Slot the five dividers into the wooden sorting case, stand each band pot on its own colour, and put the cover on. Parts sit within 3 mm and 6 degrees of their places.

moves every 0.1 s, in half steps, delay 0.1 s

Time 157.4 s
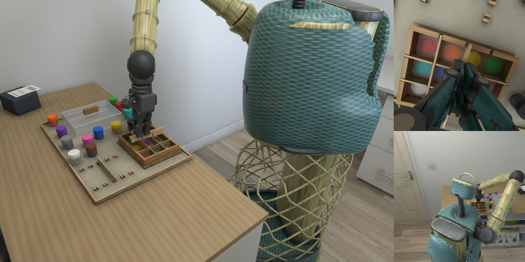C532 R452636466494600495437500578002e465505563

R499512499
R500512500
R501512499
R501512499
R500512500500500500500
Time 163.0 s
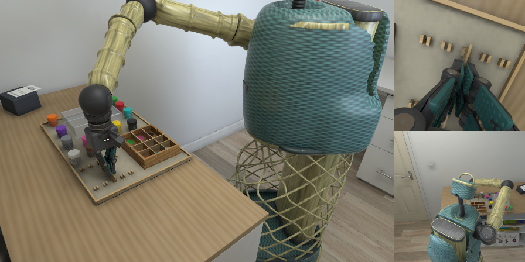C532 R430648430500600500422500437002e447547541

R503468506500506500500
R509452525500524500500
R516448545500544500500
R521460559500560500500
R523476568501568499500
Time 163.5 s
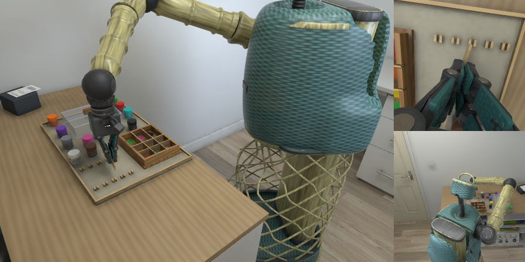C532 R432638436499600499410499456002e448539547

R524488569501570499500
R524492569501572499500e520446546
R524496569499572499500e523446544
R524496569499572499500
R524498569499570501500
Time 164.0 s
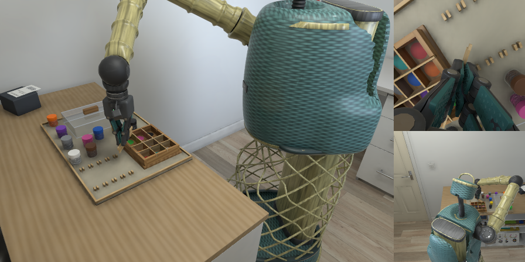C532 R439635455499600499402500521002e453524560

R523500568496570504500
R522502564493568504500
R518502556493560504500
R513504542494542503500
R509504525497526503500
